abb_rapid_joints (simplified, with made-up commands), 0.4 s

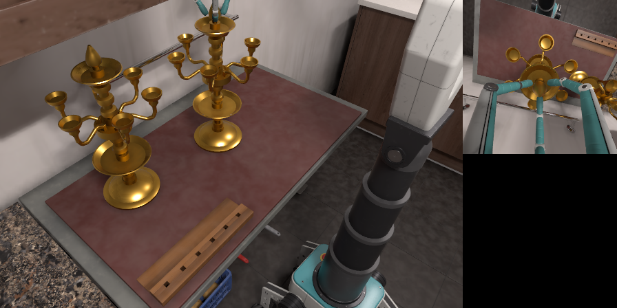R joints 107 8 -85 91 107 -97 5, 522 115 430, 0 1 -100, 19 98 1, 38, tips 0 -25 199, 22 13 199, -22 12 199. Torso joints 533. Base. Camera -116 705 791, 50 -51 -70, -71 -70 1
MoveAbsJ [107.1,8.4,-84.8,91.1,107.2,-96.7,5.4], v10, fine, tool0;
g_MoveTo 37.8;
Set_thumb [0.0,-25.1,199.0];
Set_index [22.2,12.6,199.4];
Set_middle [-21.9,12.5,199.2];
Set_torso [533.3];
Set_base [0.0,0.0,0.0];

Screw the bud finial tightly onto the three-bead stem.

MoveAbsJ [103.3,7.7,-80.2,91.0,103.5,-101.0,-55.0], v50, fine, tool0;
g_MoveTo 38.0;
Set_thumb [0.0,-24.5,198.9];
Set_index [21.8,12.5,199.3];
Set_middle [-21.5,12.1,199.1];
Set_base [0.0,0.1,0.0];
